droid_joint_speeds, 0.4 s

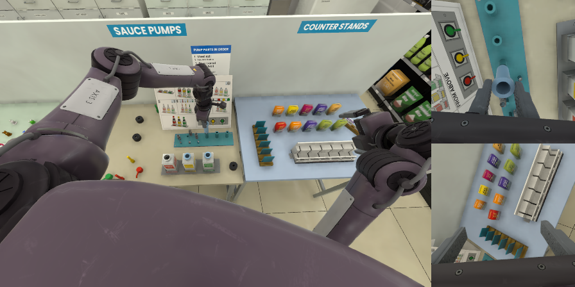R joints 6 -2 9 135 18 -101 23, 494 -290 1191, 64 0 -77, -58 -65 -49, 110. L joints 84 25 -118 60 -60 10 43, 580 226 929, 0 0 -100, -100 -7 0, 32. Torso joints 888. Base. Camera 120 21 1582, 47 16 -87, 31 -95 0

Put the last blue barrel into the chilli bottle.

[0.01, 0.01, 0.00, 0.01, 0.00, -0.02, 0.01, 0.00, 0.40, 0.32, 0.06, 0.77, -0.24, -0.09, 0.24, 0.75, -0.006, 0.000, 0.000, 0.000]
